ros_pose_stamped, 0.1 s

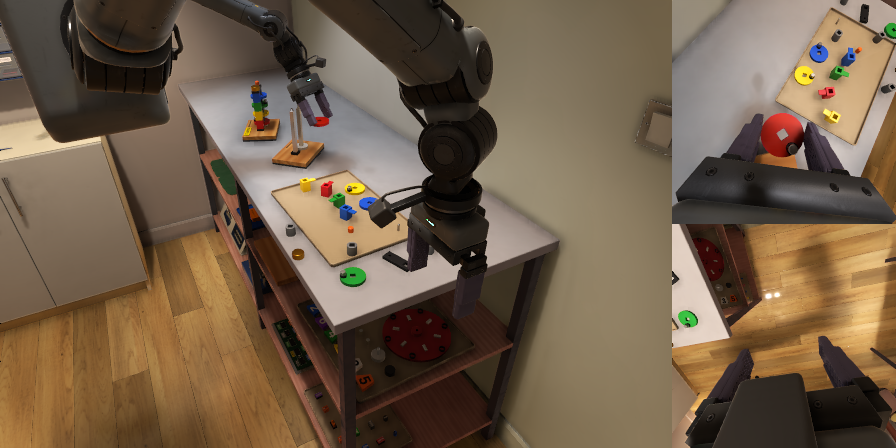R 345 -524 259, 0 0 -100, 0 -100 0, 94. L 536 317 168, 22 -50 -84, -92 -39 -1, 57. Base. Camera 26 -896 686, 34 75 -57, 90 -43 -3
right_pose: {position: {x: 0.3455, y: -0.5238, z: 0.2591}, orientation: {x: -1.000, y: 0.000, z: 0.000, w: 0.000}}
right_gripper: {position: 0.0940}
left_pose: {position: {x: 0.5362, y: 0.3173, z: 0.1676}, orientation: {x: 0.798, y: -0.531, z: 0.239, w: 0.154}}
left_gripper: {position: 0.0571}
base: {forward: 0.0000, left: 0.0000, turn_left: 0.000}

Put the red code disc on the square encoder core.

right_pose: {position: {x: 0.3458, y: -0.5237, z: 0.2586}, orientation: {x: -1.000, y: 0.000, z: 0.000, w: 0.000}}
left_pose: {position: {x: 0.5302, y: 0.3628, z: 0.1865}, orientation: {x: 0.769, y: -0.574, z: 0.228, w: 0.168}}
left_gripper: {position: 0.0471}
base: {forward: 0.0000, left: 0.0001, turn_left: 0.000}
